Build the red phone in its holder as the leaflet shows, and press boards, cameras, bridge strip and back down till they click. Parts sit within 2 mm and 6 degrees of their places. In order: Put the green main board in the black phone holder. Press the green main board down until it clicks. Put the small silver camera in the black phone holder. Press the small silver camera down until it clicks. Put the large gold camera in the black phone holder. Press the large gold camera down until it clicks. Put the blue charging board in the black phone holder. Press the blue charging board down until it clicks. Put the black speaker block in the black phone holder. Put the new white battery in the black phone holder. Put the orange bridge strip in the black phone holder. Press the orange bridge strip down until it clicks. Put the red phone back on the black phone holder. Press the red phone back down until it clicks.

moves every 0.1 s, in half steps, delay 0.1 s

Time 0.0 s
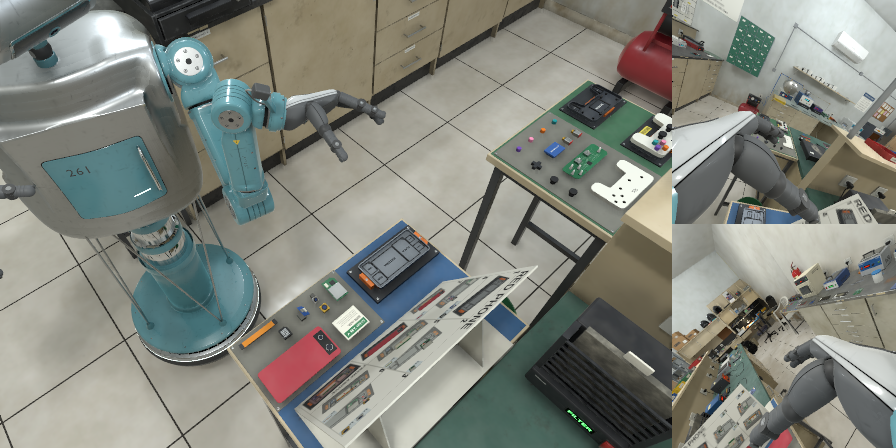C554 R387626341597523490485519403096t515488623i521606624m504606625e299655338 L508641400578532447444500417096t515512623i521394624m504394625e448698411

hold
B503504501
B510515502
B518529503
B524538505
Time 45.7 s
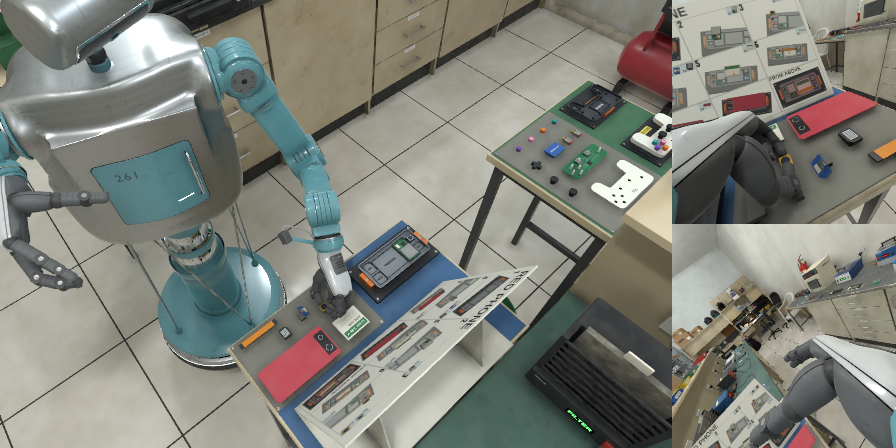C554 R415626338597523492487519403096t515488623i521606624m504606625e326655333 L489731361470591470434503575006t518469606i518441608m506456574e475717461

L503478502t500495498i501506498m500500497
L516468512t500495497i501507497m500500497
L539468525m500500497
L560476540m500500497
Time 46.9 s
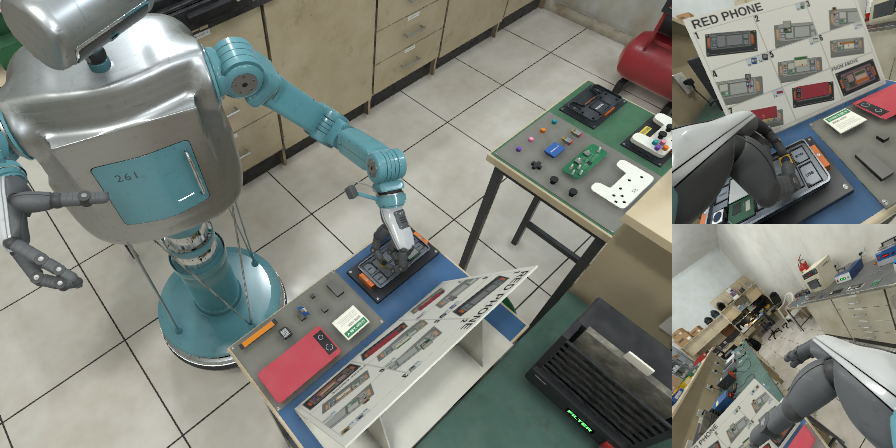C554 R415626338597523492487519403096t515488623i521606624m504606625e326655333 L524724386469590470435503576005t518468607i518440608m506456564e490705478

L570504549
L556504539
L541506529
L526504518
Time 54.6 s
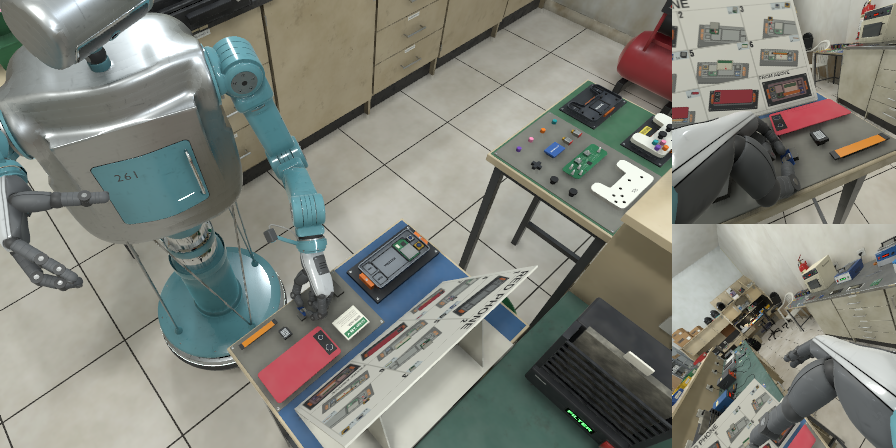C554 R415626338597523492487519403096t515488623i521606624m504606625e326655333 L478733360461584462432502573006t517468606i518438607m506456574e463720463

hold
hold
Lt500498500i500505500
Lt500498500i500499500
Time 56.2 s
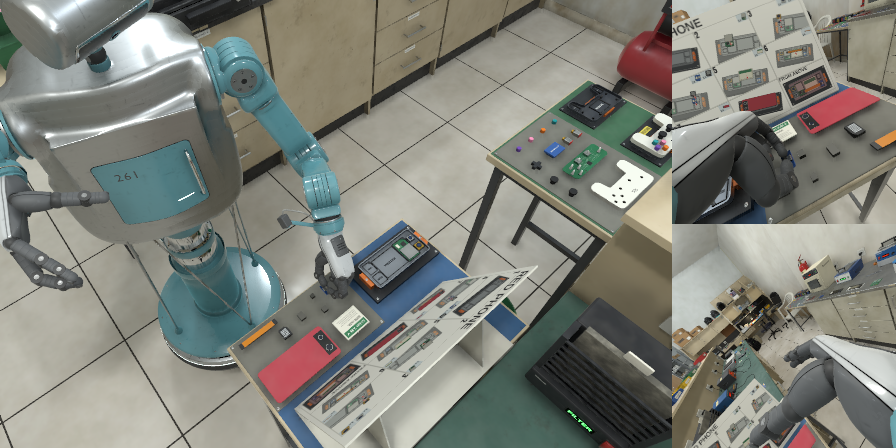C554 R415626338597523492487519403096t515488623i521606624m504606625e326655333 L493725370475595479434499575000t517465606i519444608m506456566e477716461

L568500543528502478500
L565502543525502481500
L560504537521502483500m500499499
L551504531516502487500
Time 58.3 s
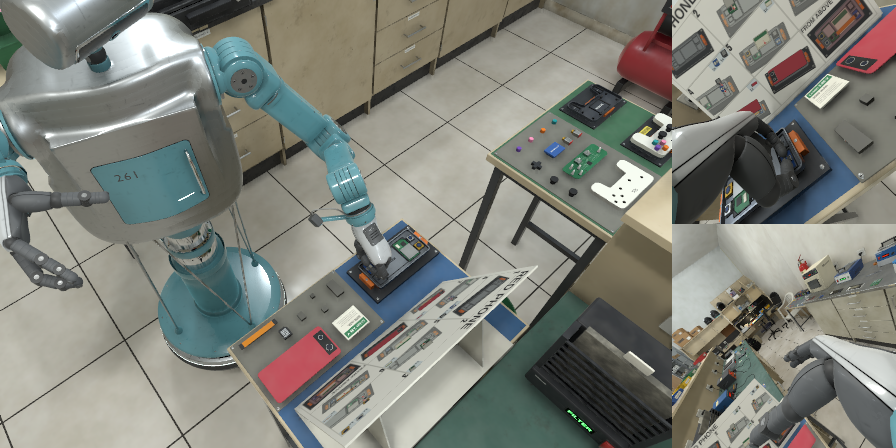C554 R415626338597523492487519403096t515488623i521606624m504606625e326655333 L515729385497600504434495575001t517465606i519444608m506455563e490707467

Lt500502500
Lt500503500i500498500
Lt500504500i500497500
Li500497500
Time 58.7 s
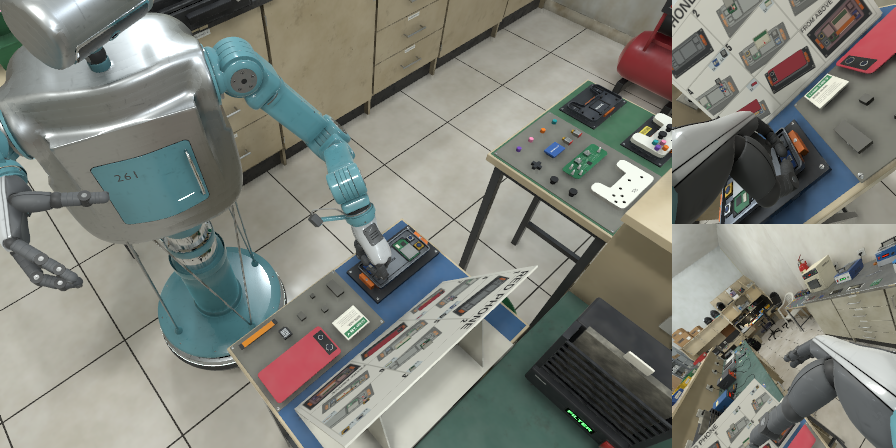C554 R415626338597523492487519403096t515488623i521606624m504606625e326655333 L515729385497600504434495575003t517466606i519443608m506455563e490707467

Lt500503501
L500500500
L500494500t500502501
L500488500t500502501
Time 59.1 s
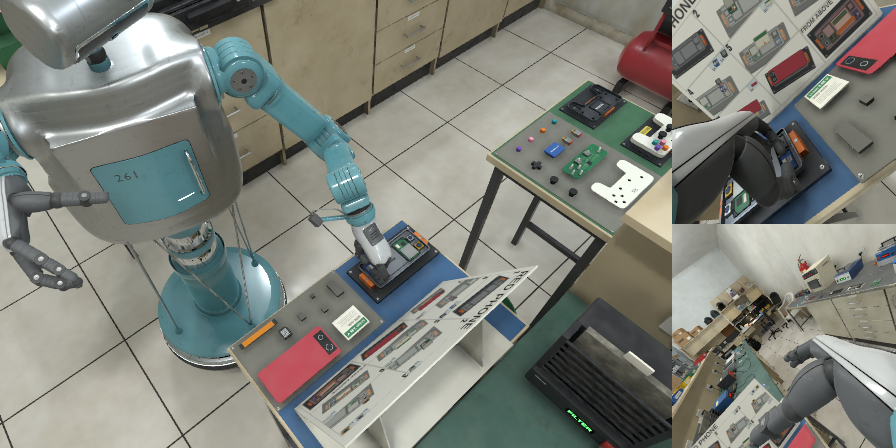C554 R415626338597523492487519403096t515488623i521606624m504606625e326655333 L515728384497600504434495575007t517469606i519440608m506455563e490707467

L503486507t500500501i499498500m500501502
L505488513t500498500m500501506
L505492511m500502507
L502498504m500501507
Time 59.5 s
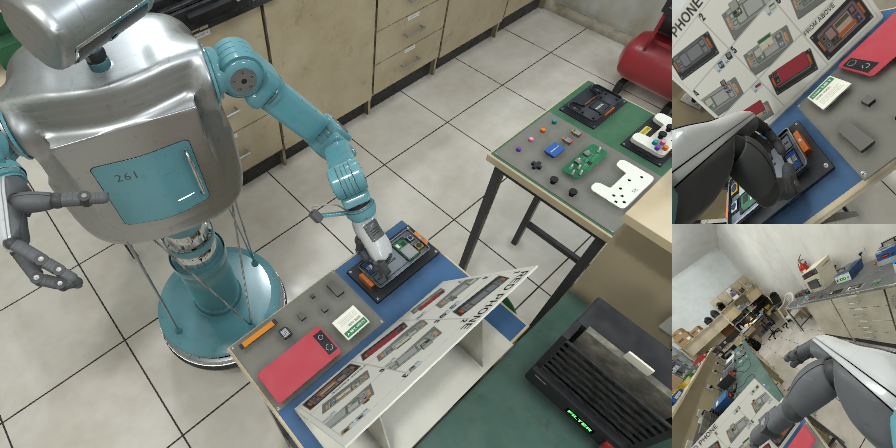C554 R415626338597523492487519403096t515488623i521606624m504606625e326655333 L516726386497600504434495575008t517470607i518439608m506456565e491707468

Lm500500505
Lm500500502
L499500502t500503500i500497500m500499502
L492504504495500494500t499507500i499493500
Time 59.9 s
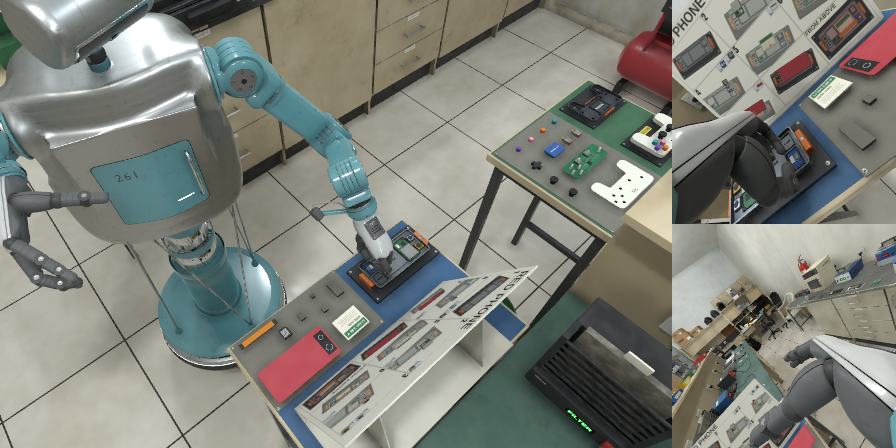C554 R415626338597523492487519403096t515488623i521606624m504606625e326655333 L516726386497600504434495575006t517468607i518438608m507457573e491706468

L483506507488500489500
L478506511486500488500
L479506509488500489500t500502500
L487510505492500494500
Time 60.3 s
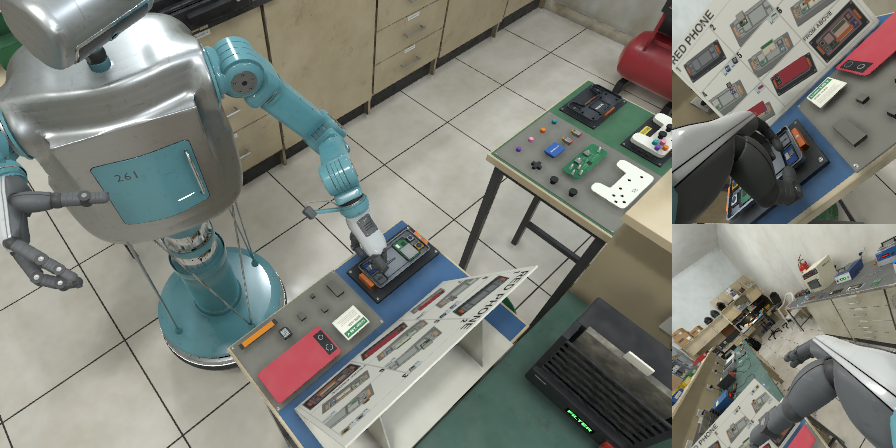C554 R415626338597523492487519403096t515488623i521606624m504606625e326655333 L513727388503600498434504575016t517475607i517431608m506456574e487708474

L494516501497500498500
L500518500
L500516500
L499518502i500499501
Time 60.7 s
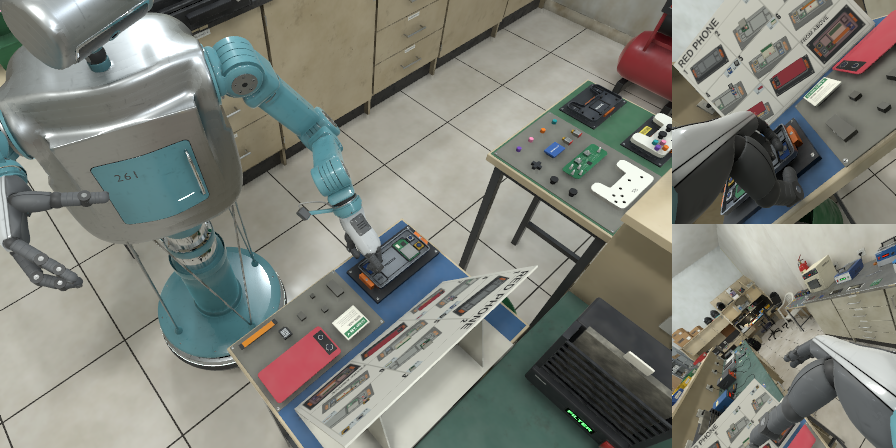C554 R415626338597523492487519403096t515488623i521606624m504606625e326655333 L512729388507600494434509574017t517476607i517432607m506456574e483709477

L499522502
L499524502i499498503
L498526503
Li499497505
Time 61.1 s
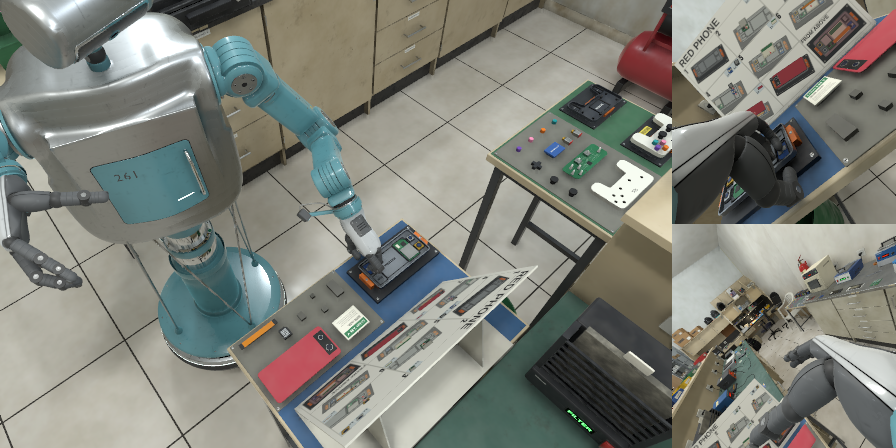C554 R415626338597523492487519403096t515488623i521606624m504606625e326655333 L512730388508599492434511574017t517476607i518432604m506456574e483709478

Li499497506
Li499496507
hold
L496520502i498495507
L490498493504500505500i498495507
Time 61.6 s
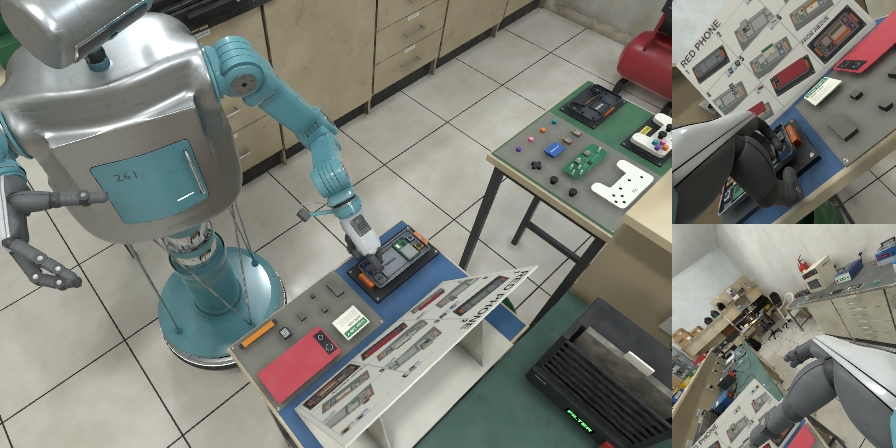C554 R415626338597523492487519403096t515488623i521606624m504606625e326655333 L512730388508599492434512574017t517476607i518432605m506456574e482709478

L479474481501500508500i498495507
L456472455495502514500i499495505
L437480434491502520500i500501499
L425492425486502524500i501503496
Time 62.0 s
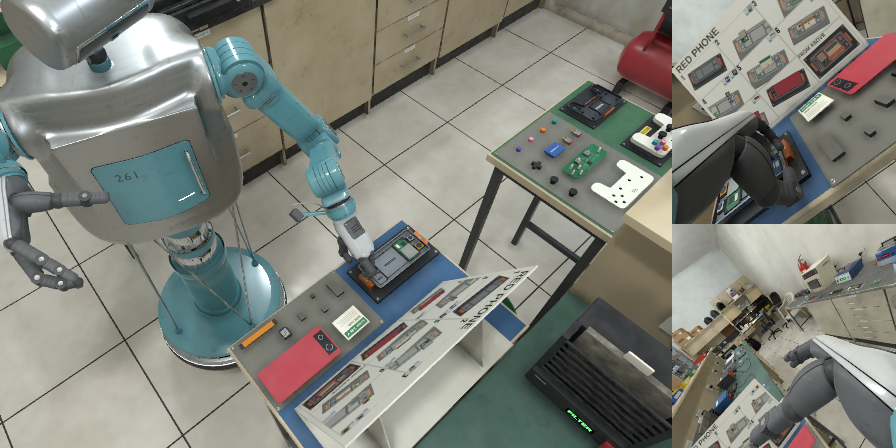C554 R415626338597523492487519403096t515488623i521606624m504606625e326655333 L505725381500599489434508574020t517476607i516427613m506456574e483711472

L424498424484502526500i501503496
L422500426483504527500
L424502427482504526500i500501499
L430506433485502521500
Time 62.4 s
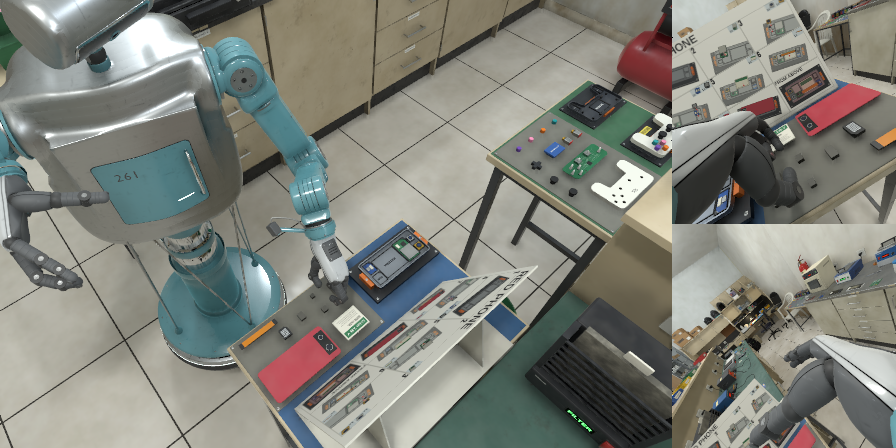C554 R415626338597523492487519403096t515488623i521606624m504606625e326655333 L488725365481596479434504575018t517476607i517430608m506456574e476716458

L439510440487500518500
L451512451491500513500
L464512467495502507500
L480506483
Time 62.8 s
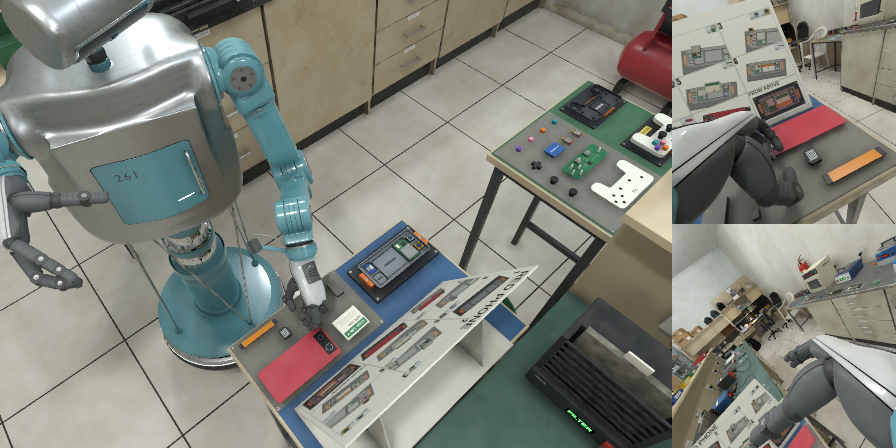C554 R415626338597523492487519403096t515488623i521606624m504606625e326655333 L475727353470591472434502575018t517476607i517431608m506456574e468719449

L495502494
hold
hold
L482508485499500502500e496500495
L466516471e505498489
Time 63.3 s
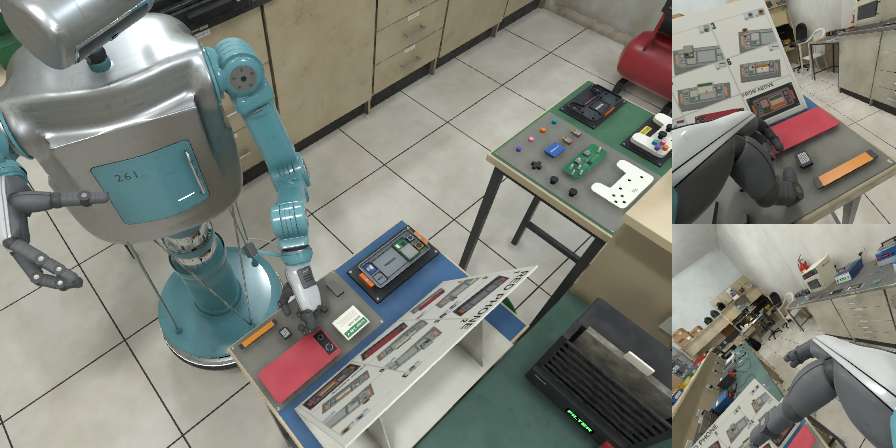C554 R415626338597523492487519403096t515488623i521606624m504606625e326655333 L473727351470591471435502576018t517476607i517431608m506456574e466719448

L473518476499500502500e507498493
L490516490
L498510499
L500508500
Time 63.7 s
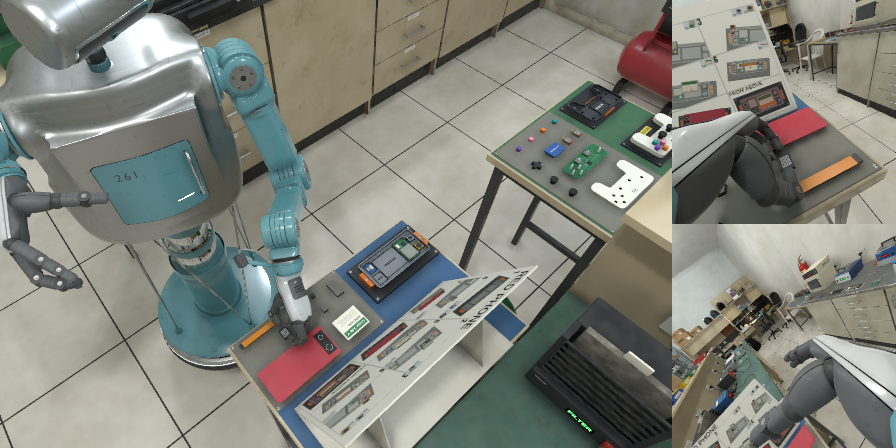C554 R415626337597523492487519403096t515488623i521606624m504606625e326655333 L468730347469590471434502576018t517476607i517431608m506456574e467719446

hold
hold
hold
Lt501495500i501505500
hold
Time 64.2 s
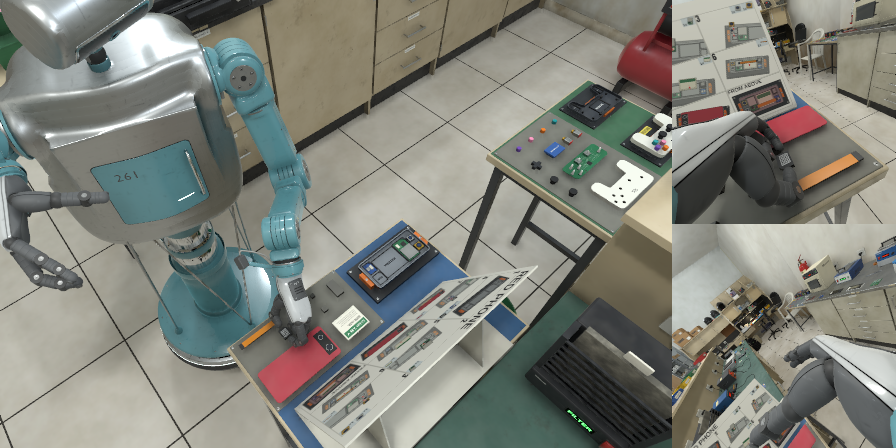C554 R415626338597523492487519403096t515488623i521606624m504606625e326655333 L468731347469590470435502576018t517476607i517431608m506456574e467719447

Li501505500
Li500505500
Lt500499500i500505500
Lt499502499i500501499
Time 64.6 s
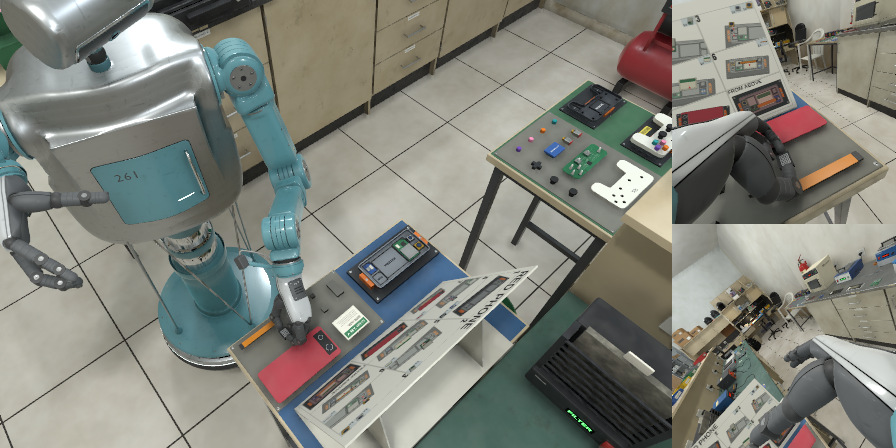C554 R415626338597523492487519403096t515488623i521606624m504606625e326655333 L468731347469590470435502576011t518471607i518436608m506456574e467719447

Lt500499498i501502498m500500499
Lt500496497i501504497m500500497
L500492500
L503476502t500496498i500505498m500500497
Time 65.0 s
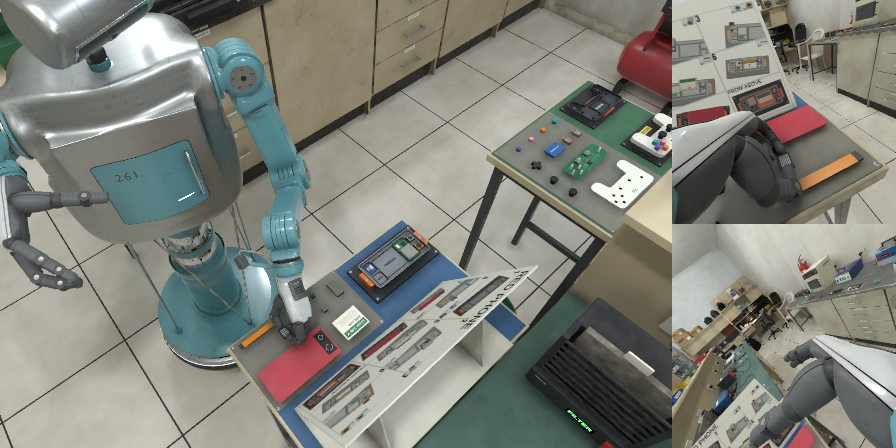C554 R415626338597523492487519403096t515488623i521606624m504606625e326655333 L468731347469590470435502576011t518472606i518437608m507456573e467719447

L519466511498500499500t500498499i501504499m500500497
L545468527497500498500t500499500i501504499m500500497
L569478544497500498500m500500497
L587490554497500498500t499499499
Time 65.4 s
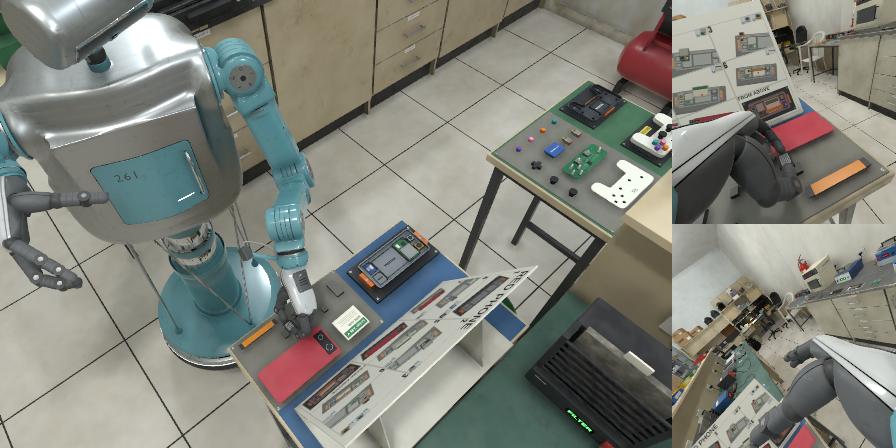C554 R415626337597523492487519403096t515488623i521606624m504606625e326655333 L473726350469590469434503575010t518471606i518436608m507456569e470718448

L595498560496500495500
L597500561496500495500
L597500561495500497500t500498498i500505498m500500499
L598502559495500497500m500499498
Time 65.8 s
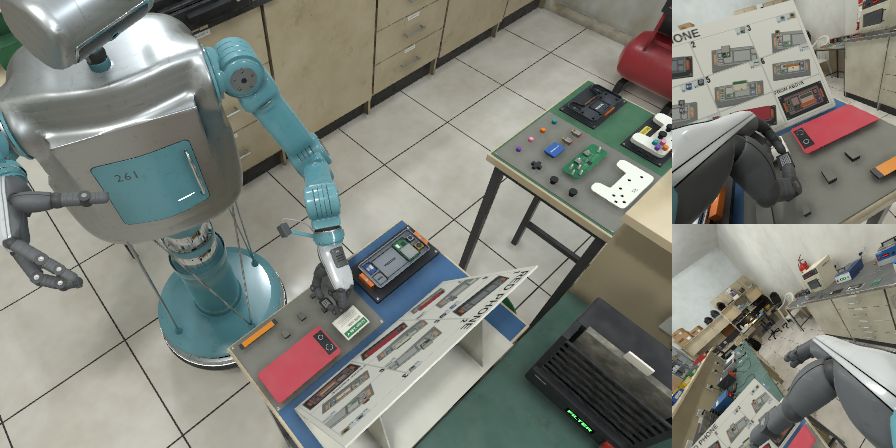C554 R415626338597523492487519403096t515488623i521606624m504606625e326655333 L493724362472590467435507575010t518471607i518437608m507456567e480714461

L591504554496500495500t500497498i501506497
L580504549496500495500t500496498m500499498
L564504540i501507497m500500498
L550506530
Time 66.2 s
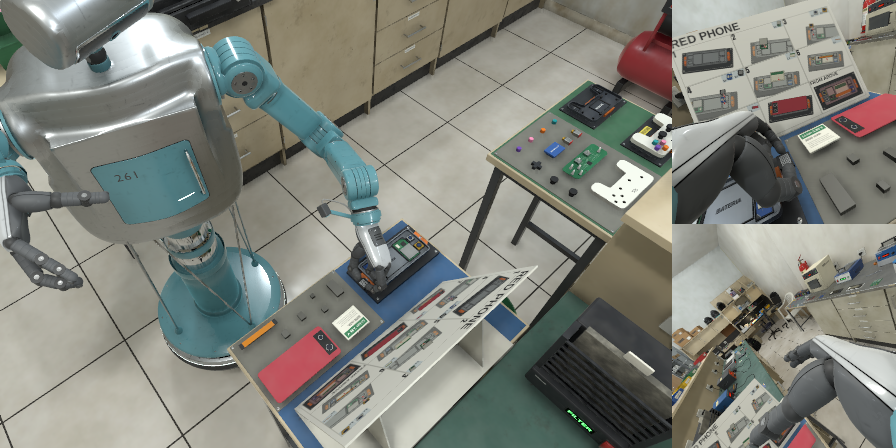C554 R415626338597523492487519403096t515488623i521606624m504606625e326655333 L512725373474590464435512575011t518471607i518437608m507455565e486708474

L531506519
Lt499497498i501505498
L502500501t499499498i501504498m500500501
Lm500500502
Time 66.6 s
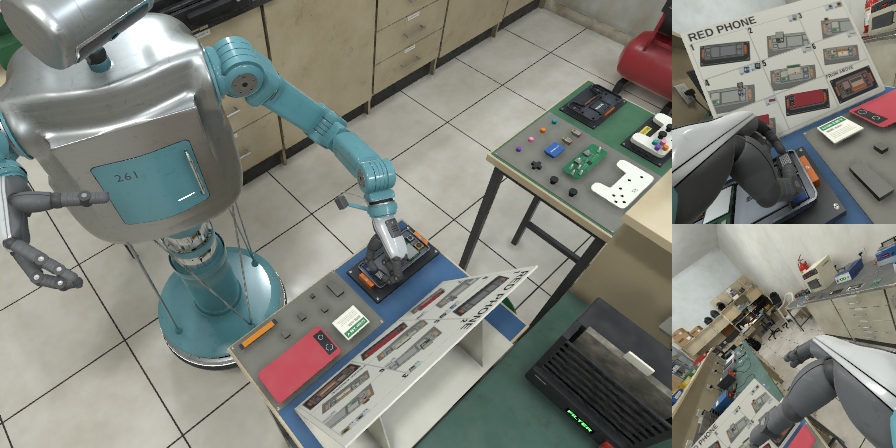C554 R415626338597523492487519403096t515488623i521606624m504606625e326655333 L519726378474590464435512575011t518471607i518437608m507455563e488706478

hold
L501504498t500499499m500500502
L501508498500502503500
L501510498502504504500
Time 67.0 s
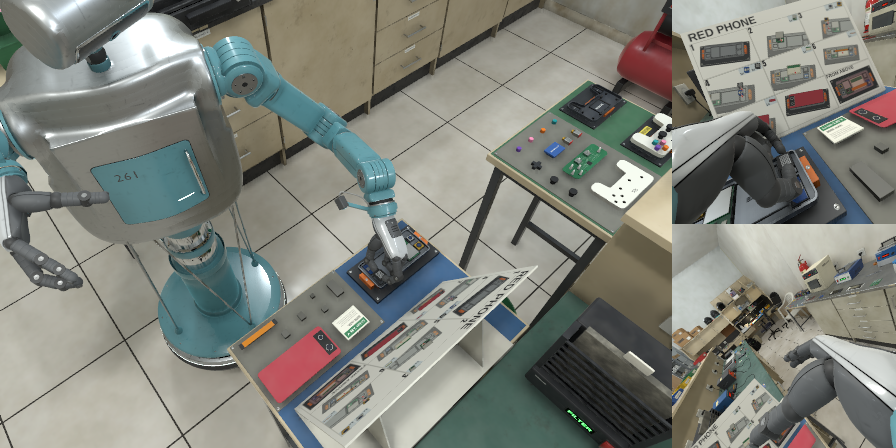C554 R415626338597523492487519403096t515488623i521606624m504606625e326655333 L519726378475590464435512575011t518472606i518437608m507455565e488706477

L501510498
hold
L500502500
hold
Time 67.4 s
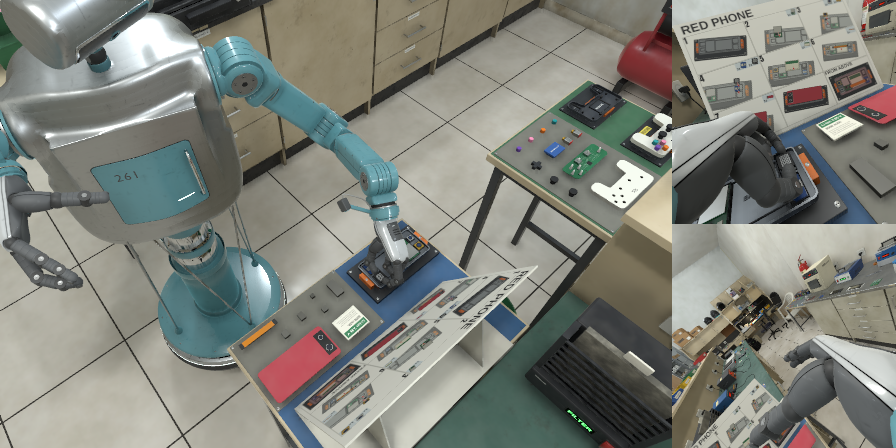C554 R415626338597523492487519403096t515488623i521606624m504606625e326655333 L520728377472590465436510576011t518472606i518437608m507455566e489706477

hold
Li500502499
Lt501500500i500501500
Lt500501500i500499500
Lt500502500i500498500
Lt499503500i500497500
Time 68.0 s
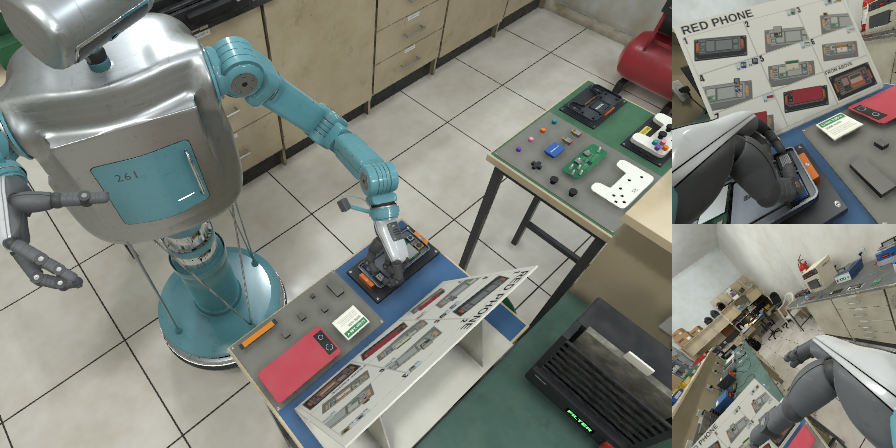C554 R415626338597523492487519403096t515488623i521606624m504606625e326655333 L520728377473590465436510576011t518472606i518437608m507455566e489706477

Lt499501500i499497500m500501504
Lm500501505
Lm500500506
L500498500m500500504
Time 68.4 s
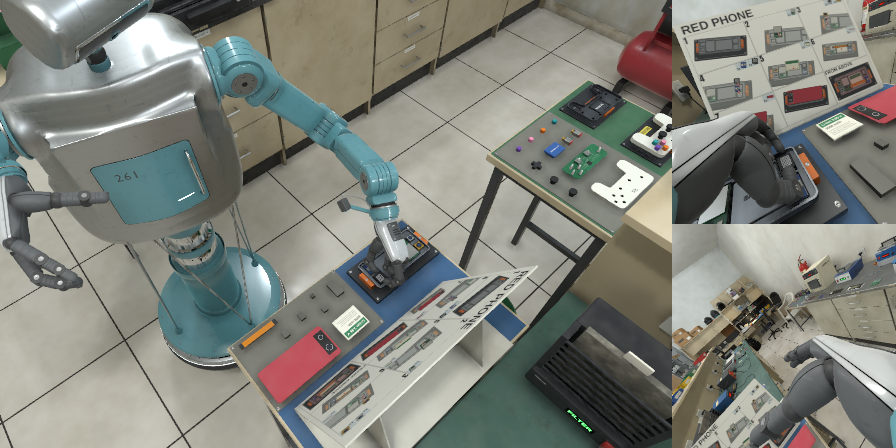C554 R415626338597523492487519403096t515488623i521606624m504606625e326655333 L520728377473590465436510576014t517474606i517433608m507456569e489706477

L500490500m500500503
L501486506
L500486514
L500490517
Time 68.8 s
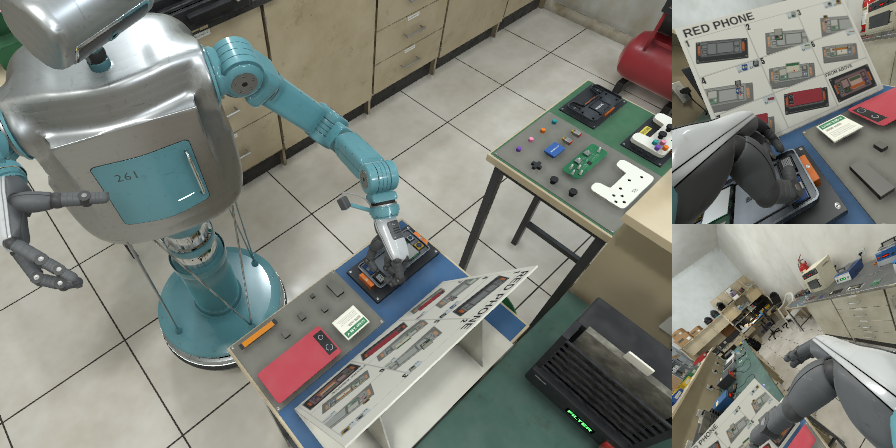C554 R415626338597523492487519403096t515488623i521606624m504606625e326655333 L520726378473590465436510576014t517474606i517433608m507456574e489705477

hold
hold
hold
L495488487500500503500t499505500i499495499
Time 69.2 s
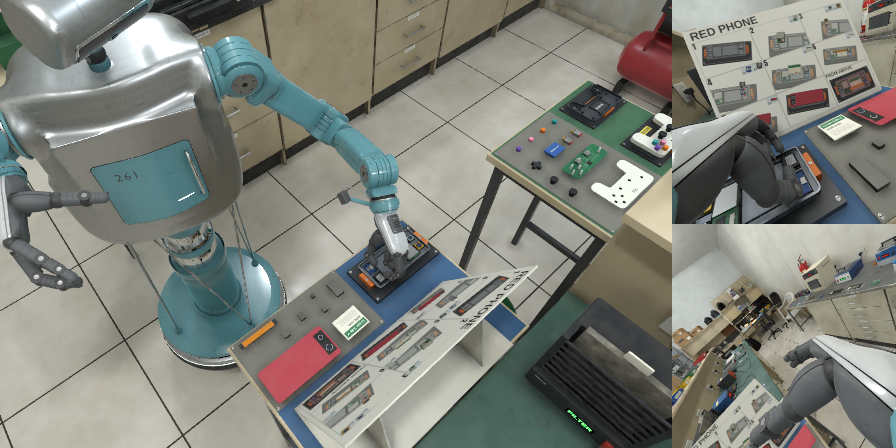C554 R415626338597523492487519403096t515488623i521606624m504606625e326655333 L520725380473590465436510576014t517474606i517433608m507456574e489705479

L486478471t498511501i499489499
L474482447505498503500t497515508i498485507
L463494428508496506500t499511507
L462506422508494506500
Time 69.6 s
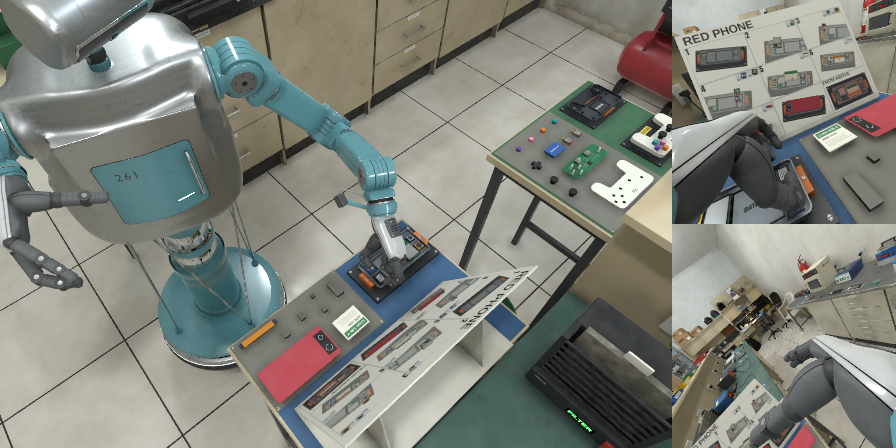C554 R415626338597523492487519403096t515488623i521606624m504606625e326655333 L517722374471590466436508576029t515483609i516423609m507456574e491705473

L463516428507496505500t500502501
L470524445505498503500
L480524462
L491514481
